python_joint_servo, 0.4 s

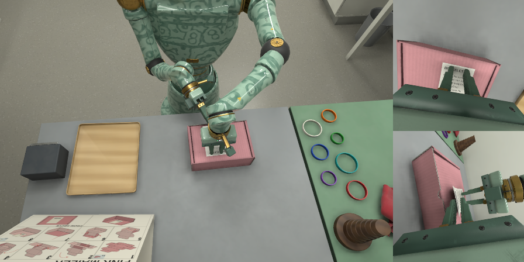R joints 28 -10 -35 113 19 -72 -59, 548 80 115, 78 54 -31, 34 5 94, 11. L joints 106 12 -98 56 123 -99 83, 654 104 96, 13 3 -99, 15 -99 -1, 24. Torso joints 261. Base. Camera 987 31 911, -45 0 -89, -3 100 2
right.servo_j([0.493, -0.174, -0.605, 1.974, 0.335, -1.257, -1.027])
right.gripper.move(0.011)
left.servo_j([1.855, 0.201, -1.719, 0.972, 2.142, -1.731, 1.454])
left.gripper.move(0.024)
torso.move(0.261)
base.move(0.000, 0.000, 0.000)

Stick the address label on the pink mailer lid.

right.servo_j([0.474, -0.070, -0.466, 2.187, 0.600, -1.500, -1.002])
left.servo_j([1.893, 0.260, -1.731, 1.135, 2.162, -1.746, 1.559])
